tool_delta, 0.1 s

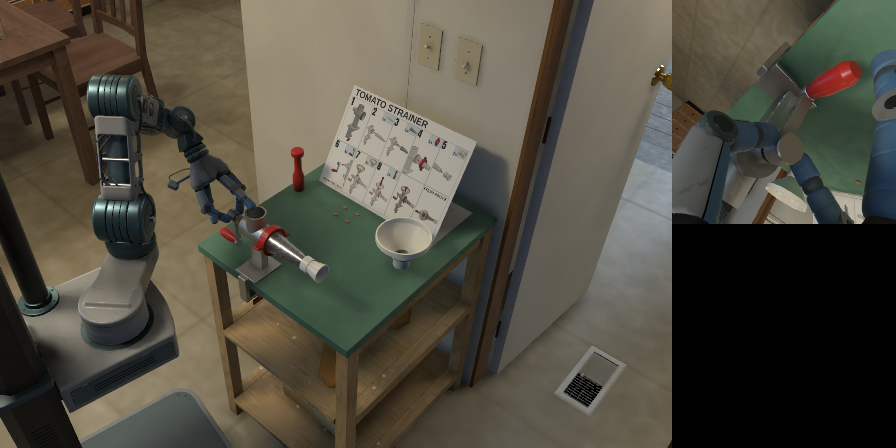R -260 1121 1327, 49 75 -44, 67 0 75, 22, tips 0 -20 156, 104 0 152, 0 21 156, -105 0 152. Base. Camera 2031, 0 66 75, 100 0 0

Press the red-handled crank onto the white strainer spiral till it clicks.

R501500499500500500501t500498500i505500497m500502500r495500497 B500500500
